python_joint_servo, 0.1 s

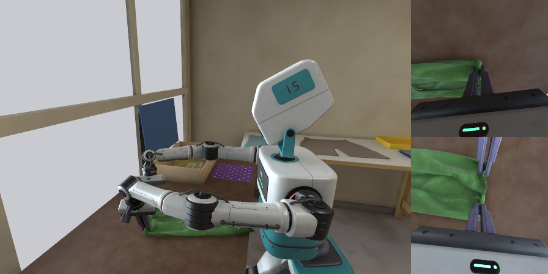R joints 91 10 -92 32 -66 88 -72, 618 -86 20, -10 37 -92, 99 8 -7, 7. L joints 96 10 -104 45 -56 75 -54, 606 22 20, -3 -38 -92, 99 8 -7, 8. Torso joints 204. Base. Camera 311 798 631, 6 -96 -27, -100 -7 0
right.servo_j([1.595, 0.180, -1.599, 0.567, -1.146, 1.528, -1.258])
right.gripper.move(0.007)
left.servo_j([1.679, 0.168, -1.810, 0.790, -0.985, 1.308, -0.942])
left.gripper.move(0.008)
torso.move(0.204)
base.move(0.000, 0.000, 0.000)

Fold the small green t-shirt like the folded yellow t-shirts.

right.servo_j([1.590, 0.174, -1.601, 0.556, -1.149, 1.526, -1.263])
left.servo_j([1.674, 0.167, -1.812, 0.788, -0.988, 1.306, -0.944])
